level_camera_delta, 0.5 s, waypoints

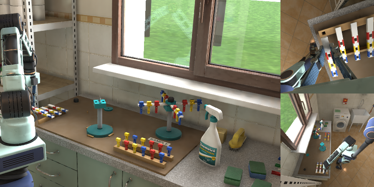R -582 694 1724, -1 100 0, 56 0 83, 19. Base. Camera 1695, 1 33 94, 100 -4 0

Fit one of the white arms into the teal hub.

R651390438500531500481
